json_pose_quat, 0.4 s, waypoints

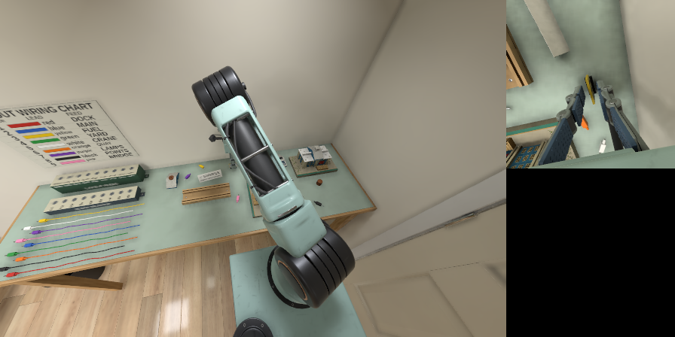R 588 110 44, -1 1 -100, 100 -1 -1, 24. Base. Head -11 52. Camera -6 120 740, 60 -12 -79, -20 -98 0
{"arm": {"position": [0.588, 0.110, 0.044], "rotation": [0.004, -0.710, -0.705, 0.000], "gripper": 0.024}, "base": [0.000, 0.000, 0.000], "head": [-0.200, 0.907]}

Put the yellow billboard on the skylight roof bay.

{"arm": {"position": [0.588, 0.110, 0.037], "rotation": [0.002, -0.710, -0.705, -0.002]}}
